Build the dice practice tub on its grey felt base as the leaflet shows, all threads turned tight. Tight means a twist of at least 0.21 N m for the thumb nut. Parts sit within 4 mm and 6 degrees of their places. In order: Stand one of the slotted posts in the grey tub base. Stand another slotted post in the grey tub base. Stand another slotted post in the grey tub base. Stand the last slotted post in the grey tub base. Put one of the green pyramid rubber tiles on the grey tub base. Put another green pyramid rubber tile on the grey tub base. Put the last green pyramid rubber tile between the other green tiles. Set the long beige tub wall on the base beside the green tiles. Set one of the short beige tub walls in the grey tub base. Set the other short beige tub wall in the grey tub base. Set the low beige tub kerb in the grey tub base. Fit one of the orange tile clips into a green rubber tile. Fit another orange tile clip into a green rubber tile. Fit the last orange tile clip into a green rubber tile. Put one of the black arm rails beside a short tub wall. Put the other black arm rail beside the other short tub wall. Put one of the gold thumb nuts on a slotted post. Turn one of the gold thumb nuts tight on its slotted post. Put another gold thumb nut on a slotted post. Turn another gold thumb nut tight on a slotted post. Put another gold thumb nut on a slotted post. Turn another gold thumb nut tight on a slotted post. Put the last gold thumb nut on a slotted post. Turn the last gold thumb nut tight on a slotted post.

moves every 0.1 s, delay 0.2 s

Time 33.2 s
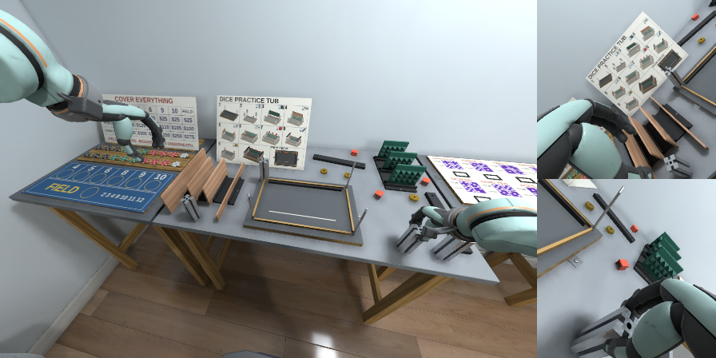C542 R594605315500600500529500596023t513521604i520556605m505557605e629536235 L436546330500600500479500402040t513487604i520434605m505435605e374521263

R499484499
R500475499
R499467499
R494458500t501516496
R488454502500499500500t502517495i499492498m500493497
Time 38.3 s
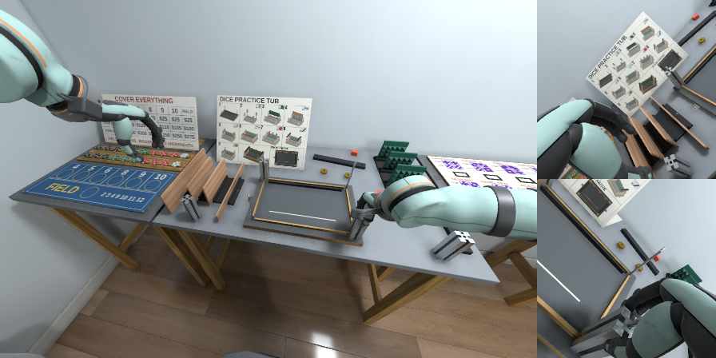C542 R560601324499600499524501597022t513521604i520556605m505557605e616538262 L436546330500600500479500402040t513487604i520434605m505435605e374521262

Rt500505499i500498499m500498499
Rt500499500i500501500m500501500
Rt500499500i500501500m500501500
Rt500498500i500502500m500502500
Rt500498500i500502500m500502500
Rt500495500i500506500m500505500
Rt500495500
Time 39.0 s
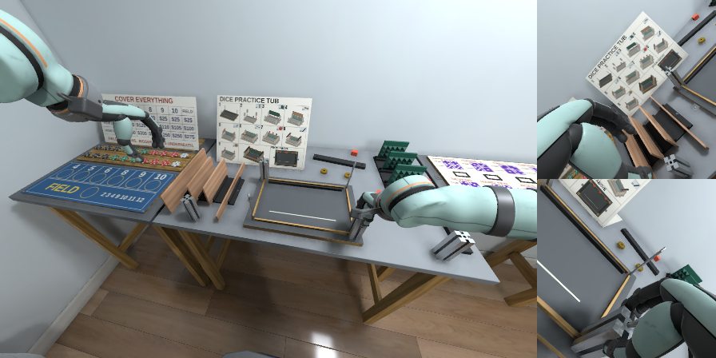C542 R560601324499600499524501597028t513519604i520559605m505559605e616538262 L436546330500600500479500402040t513487604i520434605m505435605e374521262

Rm500504500
Rt500499500
hold
R500493499
R501486499
R502478498
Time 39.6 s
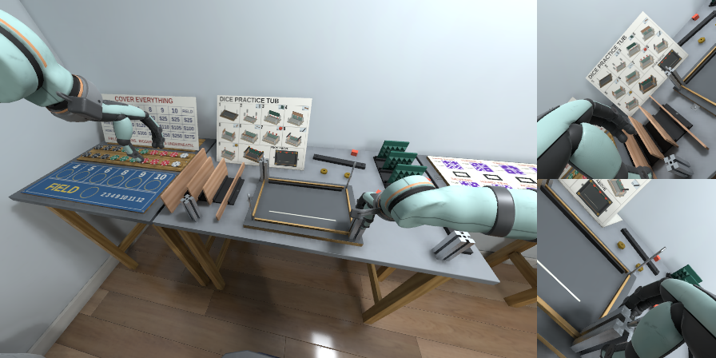C542 R560600324499600499524501597037t513514604i520564605m505564605e616538262 L436546330500600500479500402040t513487604i520434605m505435605e374521262

R504472498t500497500i500503500m500503500
R512470496t500496500i500504500
R522471493m500503500
R531479490500499500500e514488470
R537489489
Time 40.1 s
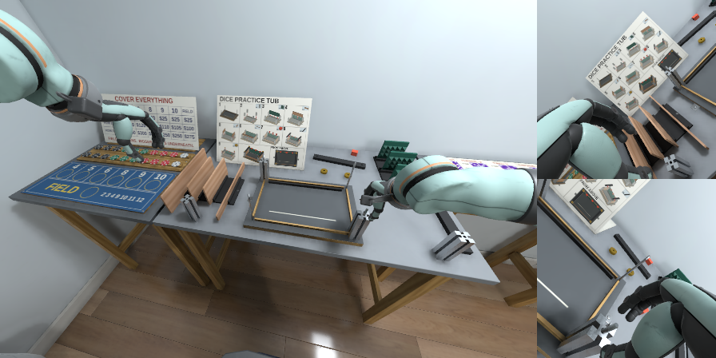C542 R563589323499600499524501597041t513513604i520566605m505566605e618532258 L436546330500600500479500402040t513487604i520434605m505435605e374521262

R539496489500499500500
R539500489500499499500
R539503489500499499500
R537504489500499500500
R532503490500499500500
